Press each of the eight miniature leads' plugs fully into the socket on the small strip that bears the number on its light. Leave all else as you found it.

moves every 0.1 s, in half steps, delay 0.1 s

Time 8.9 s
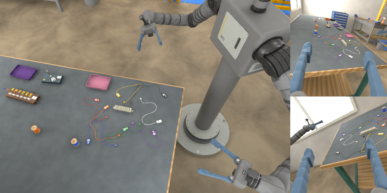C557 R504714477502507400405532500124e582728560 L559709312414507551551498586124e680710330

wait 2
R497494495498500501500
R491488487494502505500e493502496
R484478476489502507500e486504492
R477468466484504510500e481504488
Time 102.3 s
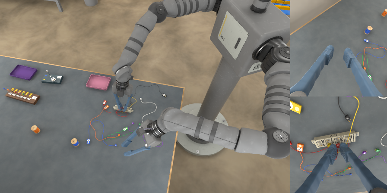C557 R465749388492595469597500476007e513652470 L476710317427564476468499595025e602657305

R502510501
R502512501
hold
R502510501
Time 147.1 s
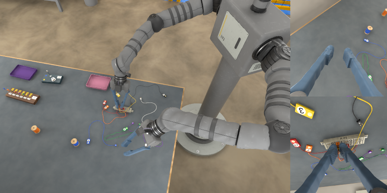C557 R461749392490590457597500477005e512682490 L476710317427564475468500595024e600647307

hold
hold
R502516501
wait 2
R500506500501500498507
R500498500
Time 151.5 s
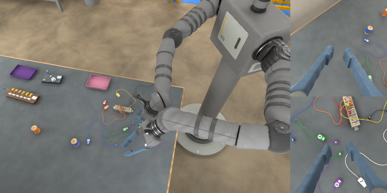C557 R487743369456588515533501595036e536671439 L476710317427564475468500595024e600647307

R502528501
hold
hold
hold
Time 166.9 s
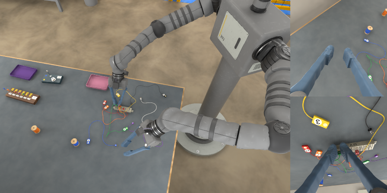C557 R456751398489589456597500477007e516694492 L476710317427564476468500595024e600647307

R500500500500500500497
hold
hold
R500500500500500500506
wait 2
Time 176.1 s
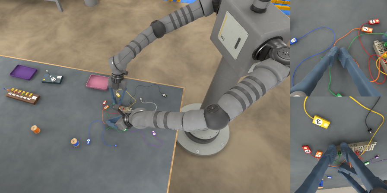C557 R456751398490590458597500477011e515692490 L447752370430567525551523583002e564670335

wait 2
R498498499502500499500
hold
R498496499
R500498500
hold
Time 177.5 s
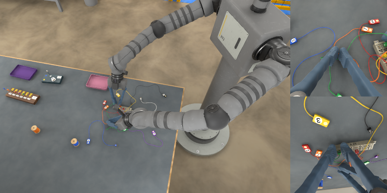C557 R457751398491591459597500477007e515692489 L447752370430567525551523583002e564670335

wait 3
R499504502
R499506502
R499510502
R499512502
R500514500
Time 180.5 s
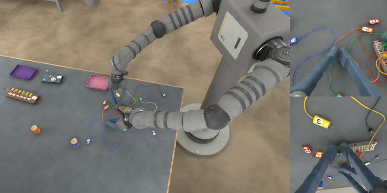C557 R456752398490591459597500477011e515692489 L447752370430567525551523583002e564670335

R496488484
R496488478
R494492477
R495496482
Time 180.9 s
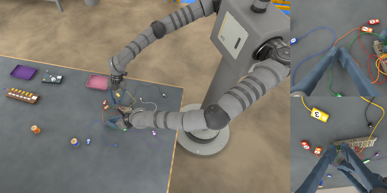C557 R456750395490591460597500477011e515690485 L447752370430567525551523583002e564670335

R498500487
hold
hold
hold
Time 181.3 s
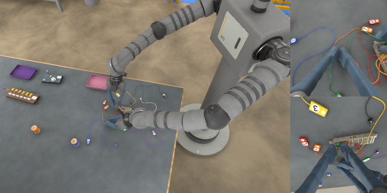C557 R455749393490591460597500477011e516689483 L447752370430567525551523583002e564670335

R499504498500500500496
hold
hold
hold
hold
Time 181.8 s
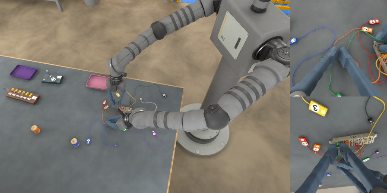C557 R455749393490591460597500477006e516689483 L447752370430567525551523583002e564670335

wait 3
R499496498
R499488498
R499484491
R498488487
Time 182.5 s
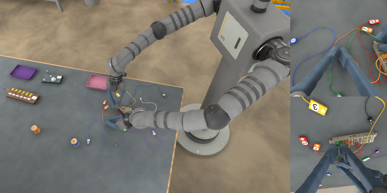C557 R455748393490591460597500477004e515688483 L447752370430567525551523583002e564670335

R497492482
R496496486
hold
hold
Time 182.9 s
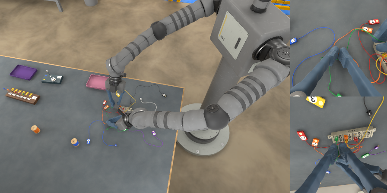C557 R455747390490591460597500477004e516687479 L447752370430567525551523583002e564670335

hold
L500500500
hold
hold
hold
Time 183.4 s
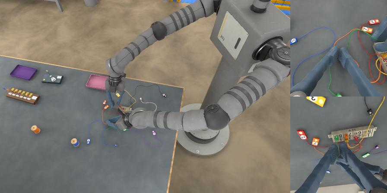C557 R455747390490591460597500477004e516687479 L447752370430567525552523583002e564670335

hold
R500500500500500500511
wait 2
R500498500
hold
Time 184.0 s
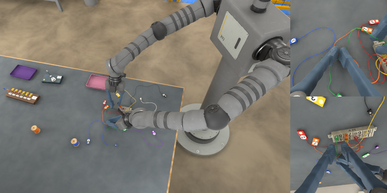C557 R455747390490591460597500477015e516687479 L447752370430567525552523583002e564670335

hold
hold
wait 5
R500502500500508500497
R499502502500516500500
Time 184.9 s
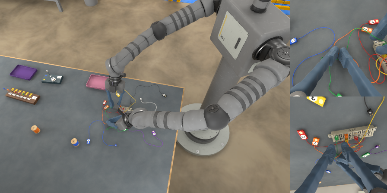C557 R455746390490591460597500477015e516687480 L447752370430567525552523583002e564670335

R499502504498528499500
R496502507498536501500
R497502510498542501500
R498504512500544500500
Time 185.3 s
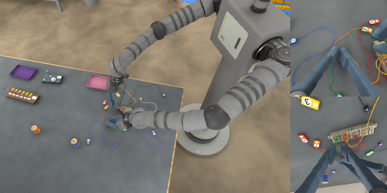C557 R454747391483591461591500460012e515689484 L447752370430567525552523583002e564670335

R498506512500544500500
R498504512498544499500
R499504510498544501500
R497502510499542502500
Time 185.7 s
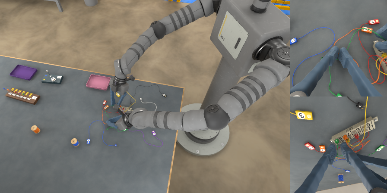C557 R454747393473590467577500436012e516691486 L447752370430567525552523583002e564670335

R498502508499534502500
R499500504500524500500
R499502502
R500500500500506500500
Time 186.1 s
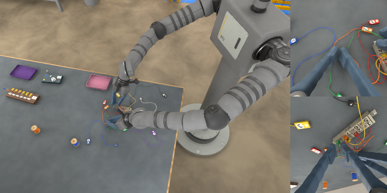C557 R454748394466590473562500422012e516691485 L447752370430567525552523583002e564670335

hold
R500500500500500500500
hold
hold
R502504499
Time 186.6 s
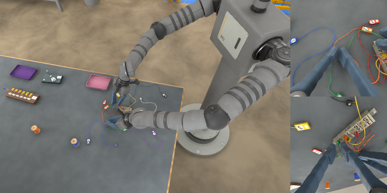C557 R454748394466590473561500421012e516691485 L447752370430567525552523583002e564670335

R502506499
R502510499
R500510500
hold
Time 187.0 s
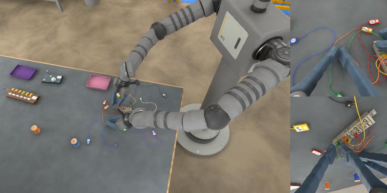C557 R454749394466590473561500421012e516692485 L447752370430567525552523583002e564670335

R499506502
hold
hold
hold
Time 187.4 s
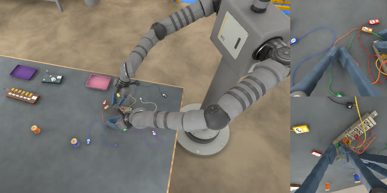C557 R454750394466590473561500421012e516692485 L447752370430567525552523583002e564670335

R500502500
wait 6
R500502500500500500495
hold
hold
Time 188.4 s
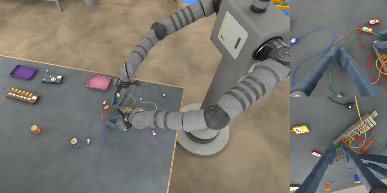C557 R454750394466590473561500421012e516692485 L447752370430567525552523583002e564670335

hold
R500500500
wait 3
R500496500
R500490500
R500486500
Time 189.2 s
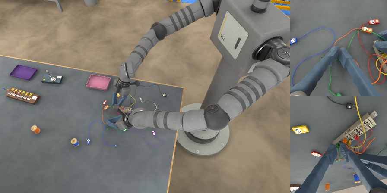C557 R454750394466590473561500421009e516692485 L447752370430567525552523583002e564670335

R500482500
R500482500
R500488500
hold
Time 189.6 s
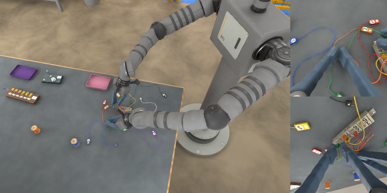C557 R454747394465590473561500421009e516691485 L447752370430567525552523583002e564670335

hold
hold
R499500491
R498502485
R497500482
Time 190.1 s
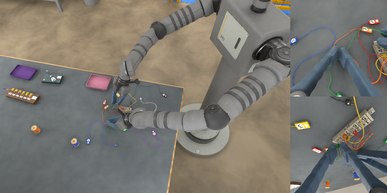C557 R454747393466590473561500421009e516691484 L447752370430567525552523583002e564670335

R496502486
R497504491
R499508496
R500508500
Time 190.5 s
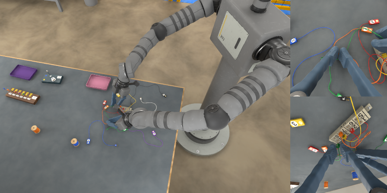C557 R453747391466590473561500421009e517690481 L447752370430567525552523583002e564670335

R499510502
R500508500
R500508500
R500508500
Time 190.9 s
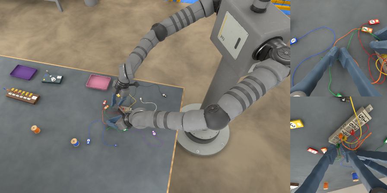C557 R453748391466590473561500421009e517691481 L447752370430567525552523583002e564670335

R500510500
R500510500
R502510501
hold
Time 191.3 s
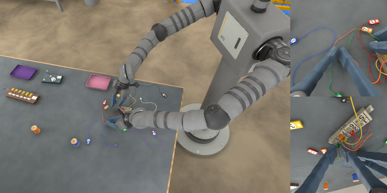C557 R453749391465590473561500421009e517691481 L447752370430567525552523583002e564670335

R502508501
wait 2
R502510501
R502514501
R502516501
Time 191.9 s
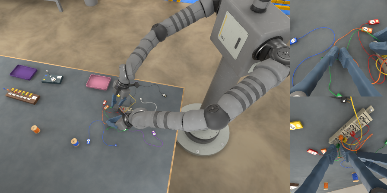C557 R453750391465590473561500421009e517692481 L447752370430567525552523583002e564670335

R502516501
hold
R502516501
hold
hold
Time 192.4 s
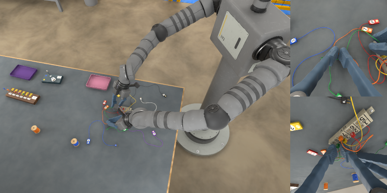C557 R453750391465590473561500421009e517692481 L447752371430567525552523583002e564670335

R500500500500500500500
hold
hold
hold
R500500500500500500504
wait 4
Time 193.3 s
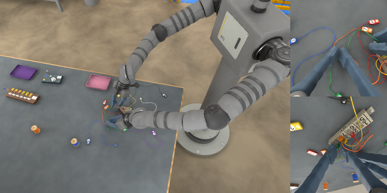C557 R453750391465590473561500421012e517692482 L447752370430567525552523583002e564670335

hold
hold
R500492500501500498500
R500484500
R500480500
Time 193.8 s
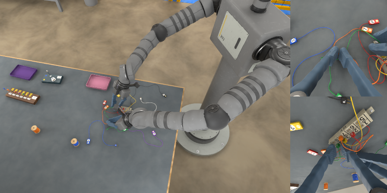C557 R453749391466590473561500421013e517691481 L447752370430567525552523583002e564670335

R499484502
R498490501
hold
hold
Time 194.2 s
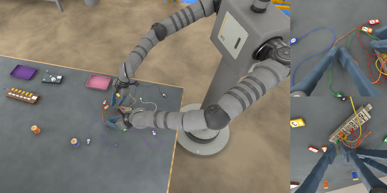C557 R453747391466590473561500421013e517690482 L447752370430567525552523583002e564670335

hold
R512480508500500500512 L500502500500500500522
R526458518
R544430534
R554414548499504502500
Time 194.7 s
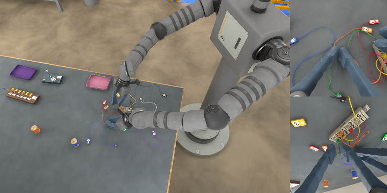C557 R456742393465590473561500421023e515690487 L447752370430567525552523583002e564670335

R554416564496526505500
R544432582495548509500 L502502507
R527454604495554511500 L506490508494504498500
R513468623495546509500 L512474508487508496500
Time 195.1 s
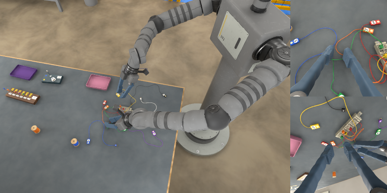C557 R465728405457587478546500411025e513689501 L447751370430567525551523583024e564669335

R507476636498534506500 L521462506464516493500
R504478637499526504500 L529462502445526488500e482410518
R504478637501520504500 L535470500434534482500e479418527
R504478639501518502500 L540478498434540478500e481436528
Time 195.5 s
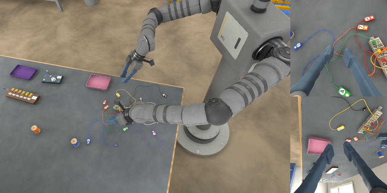C557 R467723429449584485527499404025e514688522 L451745371436575516562539568024e562655337

R506478638501516502500 L542482500439544473500e482450532
R506478638501516502500 L544486501443548468500e480456540
R504478637501516502500 L546492501449552461500
R504478637501516502500 L548494500456556459500
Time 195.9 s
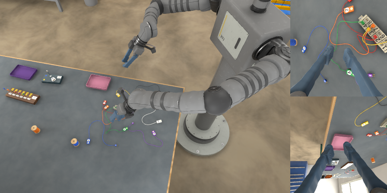C557 R468719454445583490517500401025e519684543 L458743371451587501583546531024e558646343

R504478637499514502500 L551496499465560456500
R506480631499514502500 L550498501472564456500
R503482607 L550498501480566454500
R502488576502506501500 L550502501489568455500
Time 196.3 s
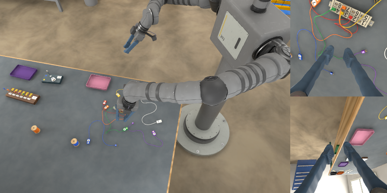C557 R468715478443582495508499400025e530678562 L467742370474597494596525488024e555644350

R500492540 L550504501501570456500
L548508500508570461500
R501500504 L546512499517570465500
L542518498524568470500e490554512
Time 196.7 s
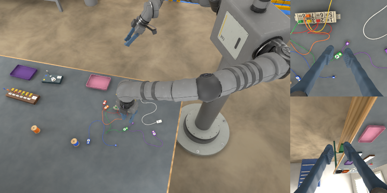C557 R468713486443582496507500400025e532676566 L476743370499600500585501448024e553649353

L532522497522554477500e493554508
L521524500517536486500
L510518501
hold
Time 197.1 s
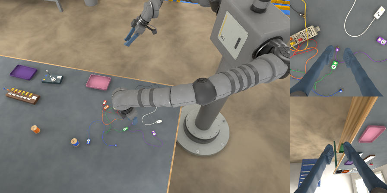C557 R469713486443582496507500400025e532676566 L481747370513599511565500424024e552657355

L500502500500502500500
hold
hold
L500506500500500500491
L499512502
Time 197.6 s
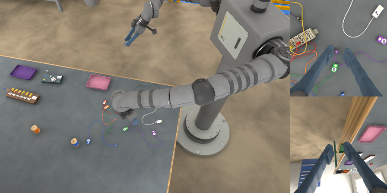C557 R469713486443582496507500400025e532676566 L482747370514598511564500423024e552657355

L501522504
L501526504
L501528504
L499526502
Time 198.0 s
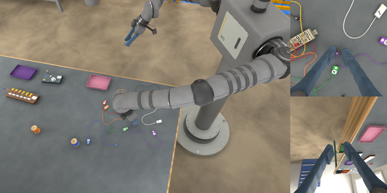C557 R469713486443582496507500400025e532676566 L482751371514598511564500423015e551660356

L501522502
L502516501
L502510501
hold
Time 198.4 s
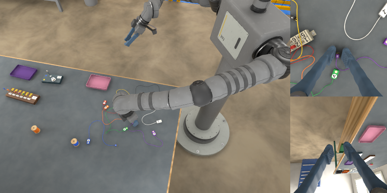C557 R469713486443582496507500400025e532676566 L482754371514598511564500423015e551662356

hold
L502510501500502500492
hold
hold
hold
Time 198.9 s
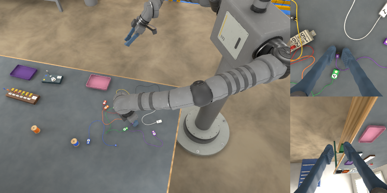C557 R469713486443582496507500400025e532676566 L482754371513599511563500423007e551662356

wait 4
L500500500
L499492502500498500500
L501488504500488500500
L502488507500476500500
L505492510500458500500
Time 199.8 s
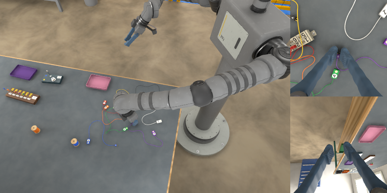C557 R469713486443582496507500400025e532676566 L482753371513599511567500425007e552660355

L507496512502446501500
L508498515502438501500
L506500514502438501500
L505500516500436500500
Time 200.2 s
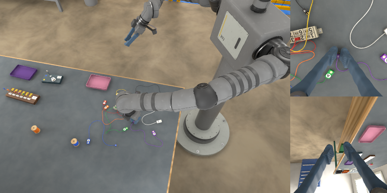C557 R469713486443582496507500400025e532676566 L483753374508599515588500452007e555658348

L504498514500436500500
L505498512502436499500
L505500512502436499500
L503500511502436501500
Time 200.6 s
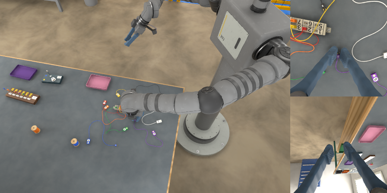C557 R469713486443582496507500400025e532676566 L484752376502598517599500490007e558656343

L500500513500436500500
L499500510500436500500e507482490
L500500508500436500500
L500500508500436500500
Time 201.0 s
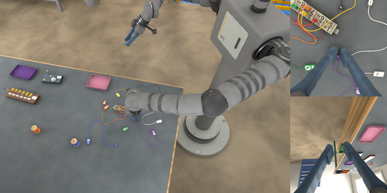C557 R469713486443582496507500400025e532676566 L484753378495598517595500530007e559653341

L498500506500436500500
L494500505500438500500
L494500505500438500500
L493500502500436500500
